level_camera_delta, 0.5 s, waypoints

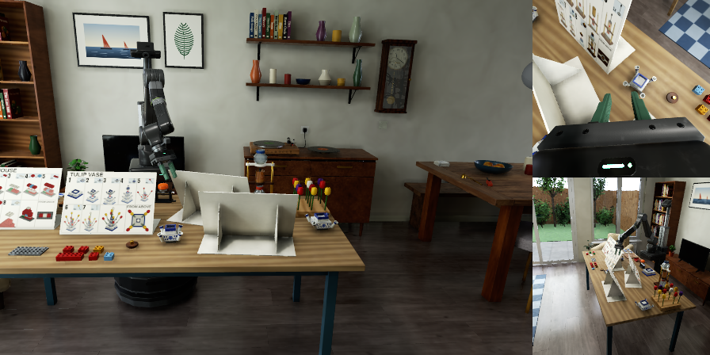R -429 455 1602, 42 85 -32, -61 1 -79, 35. Base. Camera 732, 1 27 96, 100 -3 0

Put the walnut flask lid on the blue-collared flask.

R403641391500524500500
